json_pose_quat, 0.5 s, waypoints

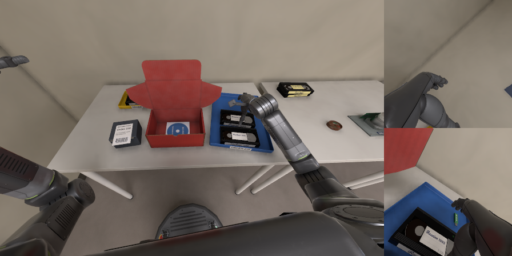R 531 -339 87, 25 -5 -97, 93 -29 25, 96, tips 15 -27 115, 21 120 115, 4 121 116, -13 122 112, -28 117 92. L 465 377 424, 89 -45 -1, -45 -89 -5, 96, tips 15 12 123, 21 -106 124, 4 -106 125, -13 -107 122, -28 -104 102. Base. Head -9 49. Camera 80 -12 550, 62 -10 -78, -15 -99 0
{"right": {"position": [0.531, -0.339, 0.087], "rotation": [0.094, 0.797, 0.590, 0.084], "gripper": 0.096, "thumb": [0.015, -0.027, 0.115], "index": [0.021, 0.120, 0.115], "middle": [0.004, 0.121, 0.116], "ring": [-0.013, 0.122, 0.112], "little": [-0.028, 0.117, 0.092]}, "left": {"position": [0.465, 0.377, 0.424], "rotation": [0.145, 0.689, -0.180, 0.687], "gripper": 0.096, "thumb": [0.015, 0.012, 0.123], "index": [0.021, -0.106, 0.124], "middle": [0.004, -0.106, 0.125], "ring": [-0.013, -0.107, 0.122], "little": [-0.028, -0.104, 0.102]}, "base": [0.000, 0.000, 0.000], "head": [-0.154, 0.862]}

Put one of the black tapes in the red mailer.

{"right": {"position": [0.552, -0.344, 0.036], "rotation": [0.000, 0.803, 0.597, 0.001], "thumb": [0.015, -0.026, 0.115], "little": [-0.028, 0.118, 0.092]}, "left": {"position": [0.466, 0.377, 0.423]}}
